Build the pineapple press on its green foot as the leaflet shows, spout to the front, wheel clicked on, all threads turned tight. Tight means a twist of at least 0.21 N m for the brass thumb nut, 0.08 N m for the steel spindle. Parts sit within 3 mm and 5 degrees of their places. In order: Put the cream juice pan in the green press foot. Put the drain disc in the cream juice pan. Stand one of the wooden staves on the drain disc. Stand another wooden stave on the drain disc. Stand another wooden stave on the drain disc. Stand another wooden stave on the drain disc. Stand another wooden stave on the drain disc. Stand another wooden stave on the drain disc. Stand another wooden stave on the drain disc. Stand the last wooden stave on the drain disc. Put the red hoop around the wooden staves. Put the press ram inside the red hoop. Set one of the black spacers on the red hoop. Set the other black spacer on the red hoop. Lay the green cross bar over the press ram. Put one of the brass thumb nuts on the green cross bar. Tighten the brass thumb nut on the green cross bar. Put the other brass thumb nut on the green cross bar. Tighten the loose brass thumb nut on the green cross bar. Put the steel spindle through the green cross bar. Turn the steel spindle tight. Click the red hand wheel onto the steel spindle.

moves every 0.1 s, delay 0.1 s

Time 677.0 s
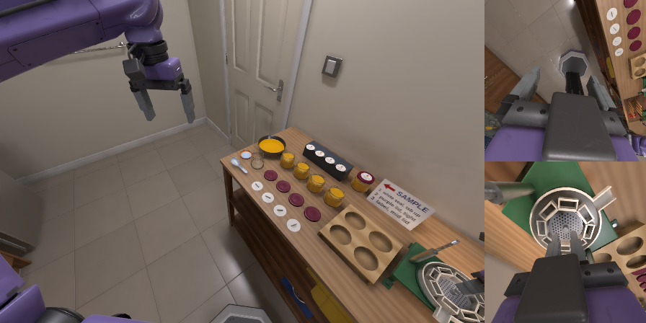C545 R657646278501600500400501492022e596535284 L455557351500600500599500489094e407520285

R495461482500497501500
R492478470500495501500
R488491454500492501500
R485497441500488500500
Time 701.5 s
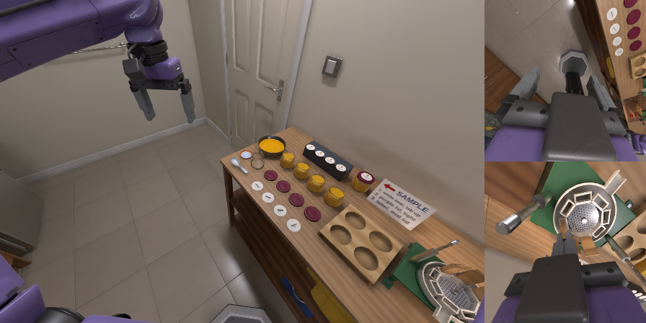C545 R670641276499600500402499518005e600541286 L455557351500600500599500489094e407520285

R500507500
R499507500
R499505500
hold
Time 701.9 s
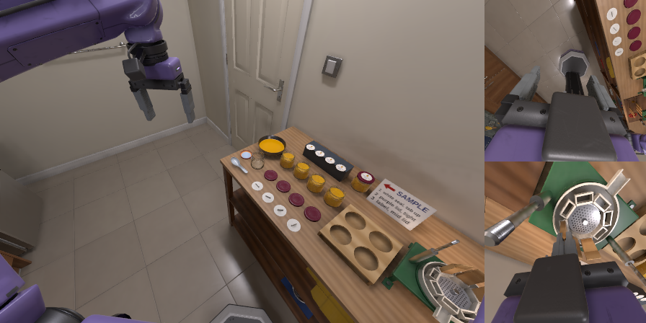C545 R670643276499600500402499518005e600543286 L455557351500600500599500489094e407520285

R500501500500500500511
hold
hold
hold
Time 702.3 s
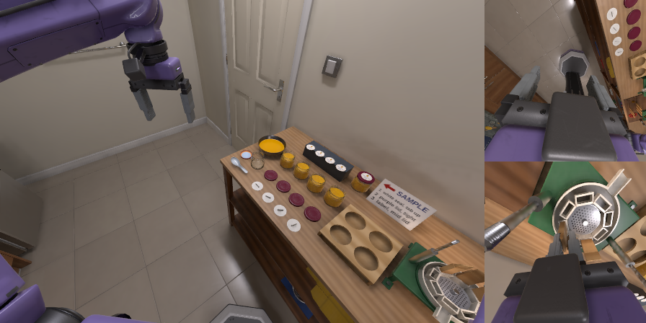C545 R670643276500600500402500518016e601543286 L455557351500600500599500489094e407520285

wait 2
R500491499
R499479498500499500506e491490501
R495458492500495500500
R489443484500490500500
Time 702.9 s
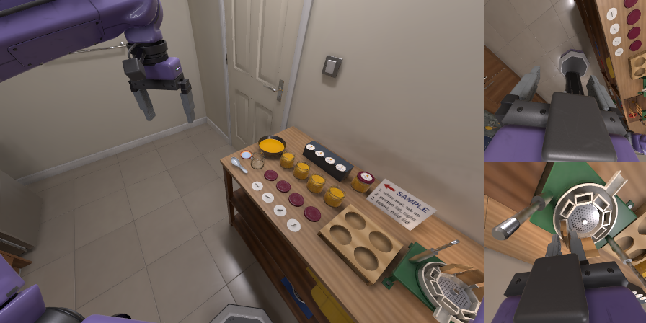C545 R669640275500600500402499517022e599541286 L455557351500600500599500489094e407520285

R482434473500485500500
R477437466500482500500e470462486
R476452463499483500500
R478472463499486500500
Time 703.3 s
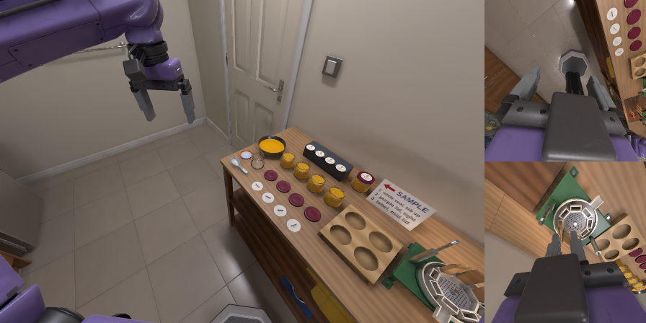C545 R664618266500600501400500500022e591529283 L455557351500600500599500489094e407520285

R481497459499488501500
R485515452500488501500
R488527444500486501500e521499486
R491531440500484500500
